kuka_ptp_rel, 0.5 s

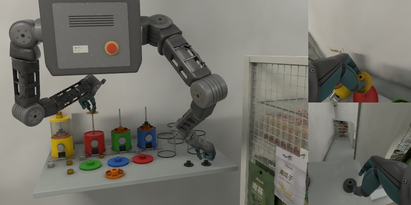R joints -48 25 -1 107 -27 -71 154, 164 -483 46, 38 -17 -91, -42 -91 0, 23, tips 15 21 124, 15 74 125, 6 44 74, -10 41 66. L joints 10 13 -43 111 -25 -90 98, 497 82 252, 34 -23 -91, -64 -76 -4, 7, tips 16 -30 124, 16 -60 125, 7 -45 63, -10 -43 56. Torso joints 576. Base. Camera -1067 -79 572, 97 -12 -19, -13 -99 -3

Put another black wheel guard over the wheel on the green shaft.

R: GRIP(23.3)
L: PTP_REL {A1 -0.25, A2 0.00, A3 -0.05, A4 -0.68, A5 -0.20, A6 0.76, A7 0.40}
L: GRIP(0.0)
